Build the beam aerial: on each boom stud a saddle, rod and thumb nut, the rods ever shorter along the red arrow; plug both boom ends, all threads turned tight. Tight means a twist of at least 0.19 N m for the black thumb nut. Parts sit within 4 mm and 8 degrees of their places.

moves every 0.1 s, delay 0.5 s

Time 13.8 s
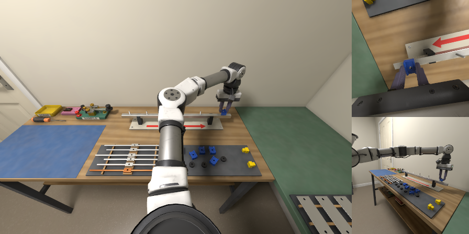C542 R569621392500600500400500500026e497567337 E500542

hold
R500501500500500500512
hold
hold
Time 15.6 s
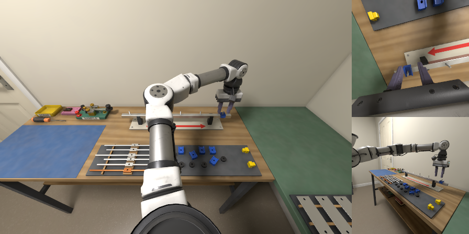C542 R564614380500600501400500500038e488562335 E500542

R483538462
R490539476
R495532489
R498520496
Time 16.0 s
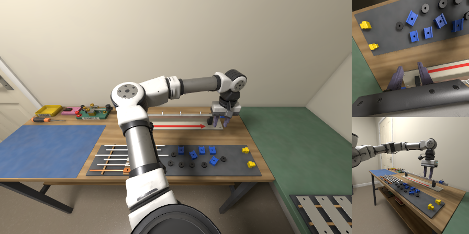C542 R551618353501600501400500501038e464558327 E500542

R500509499
hold
hold
hold
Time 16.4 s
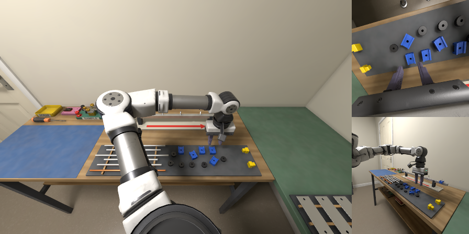C542 R546632342501600500400501501038e457563325 E500542

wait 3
R500505500
R500510500
R500515500
R500516500
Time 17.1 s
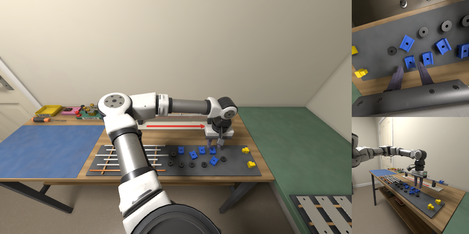C542 R546634342501600500400501501038e457564325 E500542

R500514500
R500509500500500501479
hold
R500501500
hold
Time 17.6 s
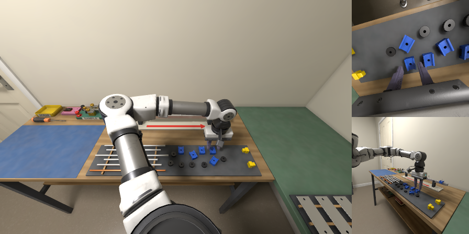C542 R546638342501600500400501501038e458567326 E500542

hold
hold
hold
hold
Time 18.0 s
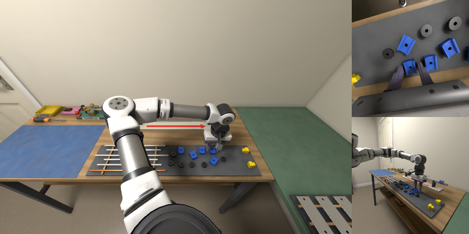C542 R546641342500600500400500501031e458568326 E500542

R500488500
R500474501
R499456506
R497446513
R495446529
R492454543
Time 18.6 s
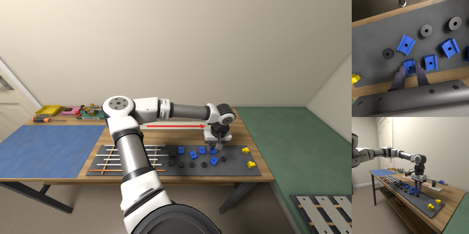C542 R546640341500600500400500501026e458567326 E500542

R490468556
R489481563
R489491567
R488497567501500499500
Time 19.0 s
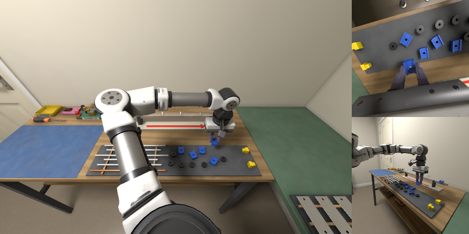C542 R545621347500600500400500501026e458558324 E500542

R488501564
R489503557
R493507542
R496509526
